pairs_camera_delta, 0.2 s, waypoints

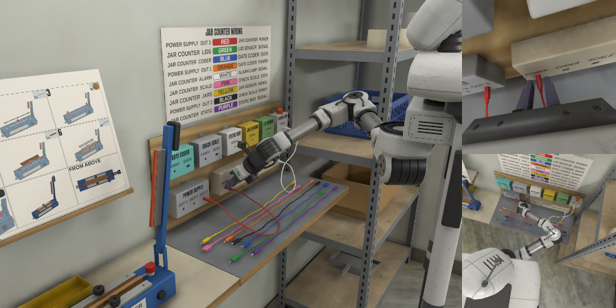R 0 109 1415, -54 55 64, 62 -26 74, 21. Base. Camera 654, -1 -95 -32

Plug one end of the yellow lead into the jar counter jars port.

position x=+22 y=-15 z=-10 rotation rx=+0.0 ry=+5.1 rz=+1.7 | base forward=+0 left=+0 turn_left=+0.0
